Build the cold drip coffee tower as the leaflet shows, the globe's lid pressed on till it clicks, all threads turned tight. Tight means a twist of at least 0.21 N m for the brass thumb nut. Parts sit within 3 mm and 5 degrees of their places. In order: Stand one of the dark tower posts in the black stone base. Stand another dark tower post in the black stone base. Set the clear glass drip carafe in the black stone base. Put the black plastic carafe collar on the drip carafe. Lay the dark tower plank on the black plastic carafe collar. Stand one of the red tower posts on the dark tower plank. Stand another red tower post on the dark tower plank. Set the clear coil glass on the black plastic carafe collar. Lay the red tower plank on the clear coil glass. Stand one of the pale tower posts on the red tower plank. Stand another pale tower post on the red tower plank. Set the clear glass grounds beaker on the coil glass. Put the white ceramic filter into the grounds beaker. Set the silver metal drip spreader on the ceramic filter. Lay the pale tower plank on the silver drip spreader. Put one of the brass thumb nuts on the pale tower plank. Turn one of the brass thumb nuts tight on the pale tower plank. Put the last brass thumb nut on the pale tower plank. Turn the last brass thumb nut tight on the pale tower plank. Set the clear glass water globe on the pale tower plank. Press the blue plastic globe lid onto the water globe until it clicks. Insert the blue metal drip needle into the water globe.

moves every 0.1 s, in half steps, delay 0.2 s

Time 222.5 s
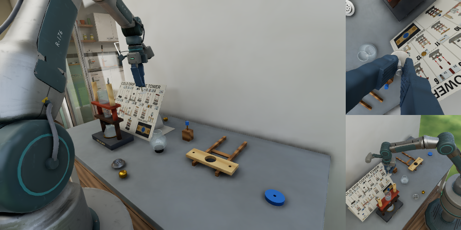C520 R456537459500600504515496599010e445454363

R396462503502504502500
R396466499
R398470497502502500500
R402480497502502500500
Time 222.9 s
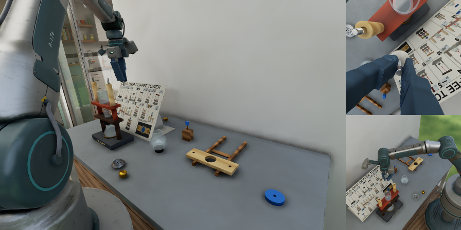C520 R435529461500600505517495598010e437453363

R412492497502502502500
R438508497
R466518496
R488514497
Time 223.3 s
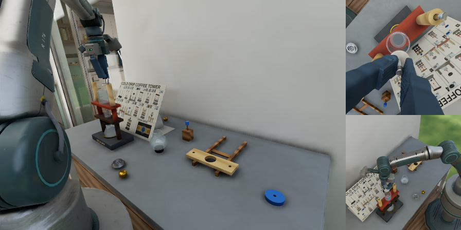C520 R414526461500600506519494598010e429454363

R498504496
hold
hold
hold
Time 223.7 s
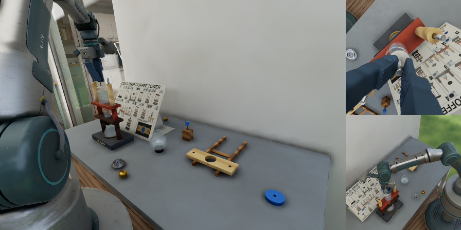C520 R409529461500600506519494598010e427455364

hold
R502498496
R504498494
hold
R504496496
hold
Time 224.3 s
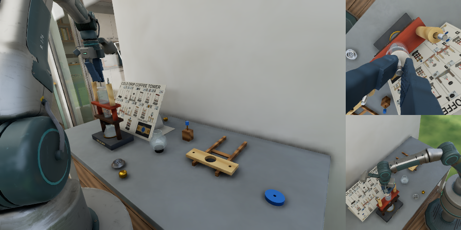C520 R410529460499600506519495598010e427454363

hold
hold
R500502496
R498506494
R498508494
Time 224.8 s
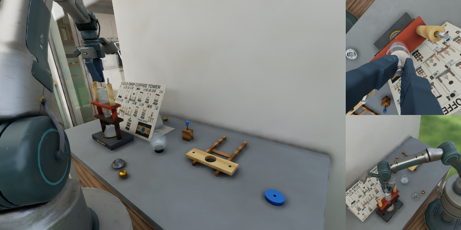C520 R410529460499600506519495598010e427454363

R500508496
R502508498
R502510498
R502508496
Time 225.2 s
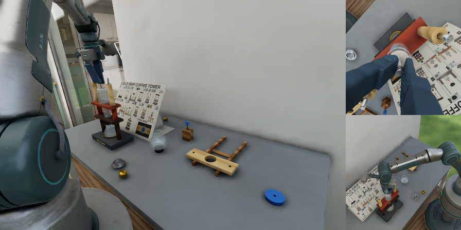C520 R410531460499600506519494598010e427454363

R500508496
R500508498
R500510498
R502510496
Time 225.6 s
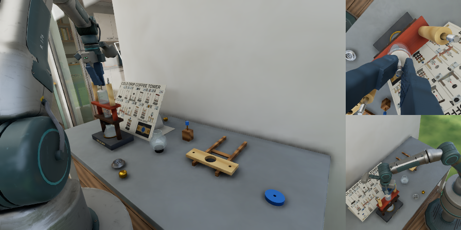C520 R410534460499600506519494598010e427454363

R502508496
R502508496
R500508498
R500508498
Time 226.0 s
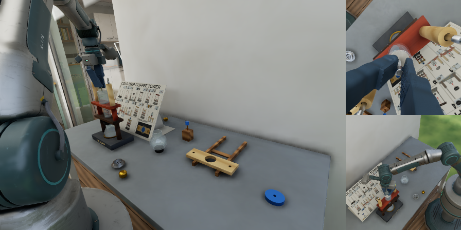C520 R410536460499600506519495598010e427455364

R500508498
R502508496
R502508496
R500508496
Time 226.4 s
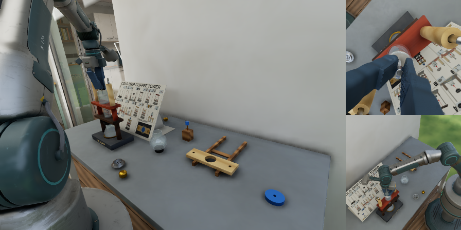C520 R410539460499600506519495598010e427455364

R500496498
hold
hold
R502498496
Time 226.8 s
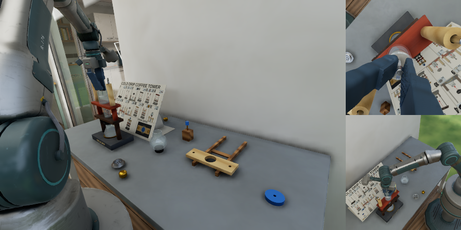C520 R410539460499600506519494598010e427455364

hold
hold
R500486496
R500472496
R500464498
